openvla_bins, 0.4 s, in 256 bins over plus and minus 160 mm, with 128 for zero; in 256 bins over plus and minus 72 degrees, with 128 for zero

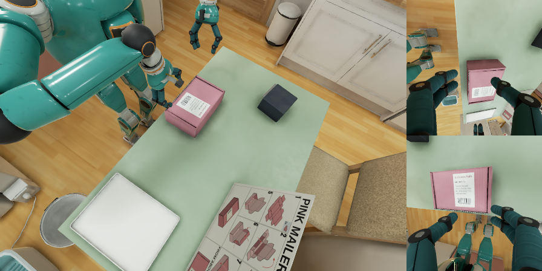R -103 -143 648, 16 27 95, -50 85 -16, 60, tips 0 -39 146, 12 38 147, -12 38 147. L 6 -351 764, -7 71 71, 85 42 -33, 60, tips 0 39 145, 12 -38 147, -12 -38 147. Base. Camera 717, 10 -43 -90

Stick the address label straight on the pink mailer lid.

123 130 114 132 133 126 123 128 128 128 128 128 128 128 128 128 128 128 128 128 128 128 122 128 128 128 128 128 128 128 128 128 128 128 128
